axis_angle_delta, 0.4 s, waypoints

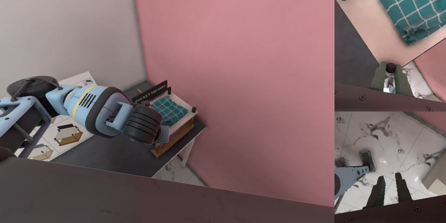R 62 -319 503, 0 0 -100, -1 -100 0, 22. L 353 88 968, 33 2 -94, 7 -100 1, 18. Base. Head 8 50. Camera 144 11 1389, 64 9 -77, 14 -99 0

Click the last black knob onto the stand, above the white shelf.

left position: 0.0 0.0 -1.1; gripper: 0.0
base: 0.0 0.0 0.0
head: 0.0 -0.1
